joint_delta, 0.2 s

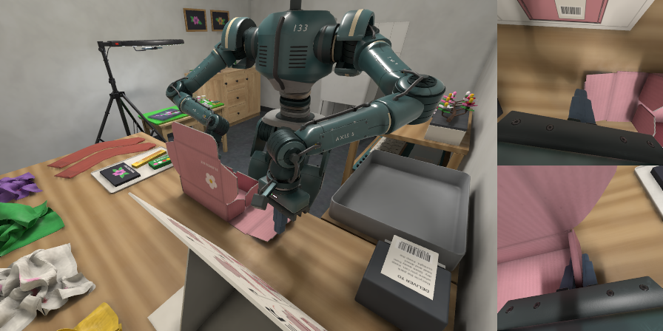R joints 48 36 -85 109 12 -80 90, 469 -135 22, 62 -9 -78, -15 -99 0, 9. L joints 69 36 -86 78 76 -78 23, 524 213 49, 0 -1 -100, -32 -95 1, 0. Torso joints 437. Base. Camera 886 371 450, -72 -48 -51, -55 84 -2

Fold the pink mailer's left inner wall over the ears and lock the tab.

R493496493489477507510498 L477490506456490521554500
